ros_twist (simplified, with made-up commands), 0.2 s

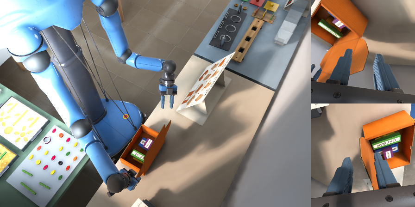R 642 -278 223, -3 41 -91, -100 1 4, 40. L 519 138 204, 38 -58 -72, 68 70 -20, 40. Base. Camera 940 -435 1507, -32 37 -87, 78 63 -2

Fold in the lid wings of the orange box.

right_twist: {linear: {x: 0.011, y: 0.022, z: -0.005}, angular: {x: 0.04, y: 0.00, z: 0.66}}
right_gripper: {position: 0.040}
left_twist: {linear: {x: 0.151, y: -0.071, z: -0.007}, angular: {x: -0.11, y: -0.46, z: -1.47}}
left_gripper: {position: 0.040}
cmd_vel: {linear: {x: 0.000, y: 0.000}, angular: {z: 0.00}}
